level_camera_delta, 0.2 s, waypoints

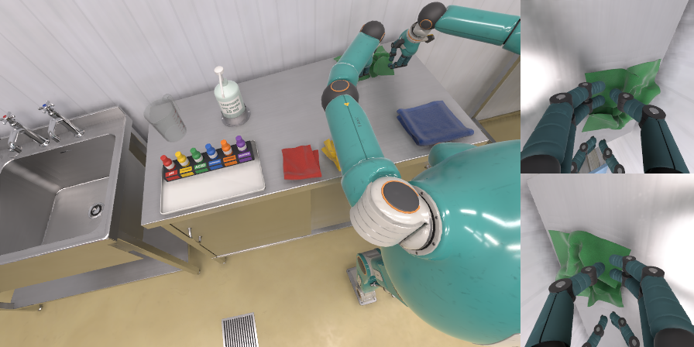R 405 711 888, -14 91 39, 13 41 -90, 5, tips 0 -12 146, 12 11 147, -12 10 147. L 266 709 870, 3 89 46, -22 -44 87, 6, tips 0 12 146, 12 -11 147, -12 -10 146. Base. Camera 1665, -15 85 51, 98 18 0

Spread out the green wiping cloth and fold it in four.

R496532506501500499499t500500500i500500500m500500500 L502530504500500503501t500500500i500500500m500500500 B501501500
